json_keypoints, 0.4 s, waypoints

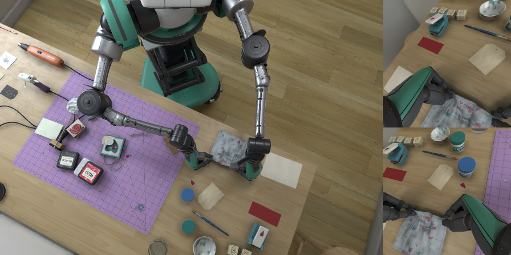R 646 -77 24, 10 74 -66, 57 -59 -57, 0, tips 13 40 125, 17 53 126, 7 45 63, -10 43 56, -22 42 51. L 726 11 18, -33 -26 -91, -92 -13 37, 0, tips 15 -37 126, 17 -49 125, 6 -45 63, -10 -43 56, -22 -42 51. Camera 761 -202 1046, -25 10 -96, 39 92 0
{"right": {"points": [634.1, -165.8, 104.0, 640.5, -71.1, 29.9, 651.9, -82.9, 18.5], "thumb": [13.3, 39.6, 125.0], "index": [17.0, 52.8, 126.0], "middle": [6.6, 45.1, 62.7], "ring": [-9.7, 43.4, 55.6], "little": [-21.9, 41.9, 50.9]}, "left": {"points": [766.3, 42.2, 127.2, 717.2, 9.6, 22.1, 735.6, 12.2, 14.7], "thumb": [14.7, -37.2, 125.6], "index": [17.3, -49.3, 125.0], "middle": [6.1, -44.9, 62.7], "ring": [-9.8, -42.7, 55.7], "little": [-22.0, -41.9, 51.0]}}

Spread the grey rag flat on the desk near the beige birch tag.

{"right": {"points": [634.8, -167.1, 103.4, 641.4, -72.6, 29.1, 652.9, -84.4, 17.8], "thumb": [16.6, 56.5, 118.9], "index": [19.3, 36.7, 119.5], "middle": [6.6, 45.1, 62.6], "ring": [-9.8, 43.6, 55.5], "little": [-21.5, 41.9, 50.9]}, "left": {"points": [765.5, 41.5, 126.9, 718.5, 7.8, 21.3, 736.9, 10.5, 14.1], "thumb": [16.0, -54.7, 119.7], "index": [19.7, -34.0, 118.5], "ring": [-10.7, -42.4, 55.9], "little": [-21.5, -41.1, 51.4]}}
